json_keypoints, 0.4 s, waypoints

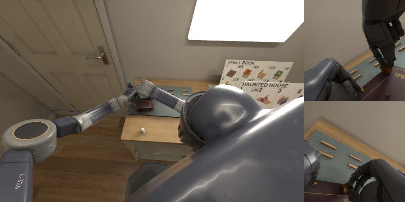R 443 -349 78, 2 -1 -100, 50 -87 1, 1, tips 16 41 122, 24 62 125, 5 52 122, -10 43 56, -22 42 51. L 514 -294 55, 1 -49 -87, -50 75 -43, 0, tips 21 -44 80, 18 -47 124, 6 -43 75, -10 -40 66, -22 -39 60. Base. Head -41 52. Camera 89 -49 627, 46 -41 -79, -66 -75 0
{"right": {"points": [441.1, -348.7, 197.5, 437.7, -340.2, 77.4, 448.3, -358.4, 77.6], "thumb": [15.5, 41.2, 121.7], "index": [24.1, 62.2, 124.9], "middle": [5.4, 52.4, 122.0], "ring": [-9.9, 43.5, 55.6], "little": [-22.5, 41.9, 50.8]}, "left": {"points": [513.0, -235.5, 159.4, 509.3, -286.9, 50.6, 519.4, -301.9, 59.2], "thumb": [20.7, -43.8, 80.3], "index": [17.6, -47.4, 124.4], "middle": [6.2, -43.5, 74.6], "ring": [-10.1, -40.1, 66.2], "little": [-22.4, -39.1, 59.9]}, "base": [0.0, 0.0, 0.000], "head": [-0.720, 0.902]}

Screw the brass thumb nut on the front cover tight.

{"right": {"points": [442.2, -348.9, 189.6, 436.5, -339.2, 69.6, 448.1, -359.0, 69.7], "thumb": [15.2, 38.5, 123.0], "index": [22.8, 58.3, 124.9], "middle": [6.1, 55.4, 124.8], "ring": [-10.0, 42.5, 56.5], "little": [-21.4, 40.9, 51.8]}, "left": {"points": [513.5, -237.0, 158.7, 509.5, -288.1, 49.7, 519.7, -303.3, 58.3], "thumb": [20.7, -44.0, 80.2], "index": [17.3, -48.1, 124.3], "middle": [6.5, -43.1, 74.4], "ring": [-10.2, -40.1, 66.2], "little": [-22.2, -39.0, 60.5]}, "base": [0.1, 0.0, 0.000], "head": [-0.719, 0.902]}
